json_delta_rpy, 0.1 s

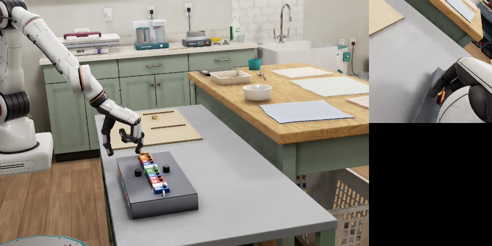R 457 -334 82, -5 0 -100, 100 2 -5, 48, tips 21 18 176, 21 114 178, 9 62 105, -14 57 94, -30 56 85. Base. Camera 338 -1883 605, 20 94 -27, 97 -23 -5

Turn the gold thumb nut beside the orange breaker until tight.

{"arm": {"position": {"x": 5.8, "y": 2.4, "z": 0.4}}, "base": {"forward": -0.4, "left": 0.0, "turn_left": 0.0}}
